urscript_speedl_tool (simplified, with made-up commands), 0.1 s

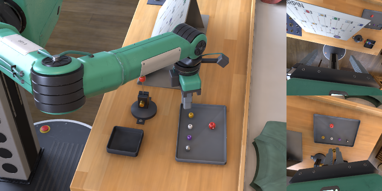R 87 925 924, 1 100 0, 18 -1 -98, 11. L -30 681 1262, 0 100 0, -16 0 -99, 110. Camera 1901, -2 70 72, 100 3 0

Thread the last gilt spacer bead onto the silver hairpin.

right: speedl(in_tool([-0.097, -0.083, -0.188, 0.00, 0.00, 0.00]), a=5)
right: rq_move(237)
left: speedl(in_tool([0.000, 0.000, 0.000, 0.00, 0.00, 0.00]), a=5)
left: rq_move(0)
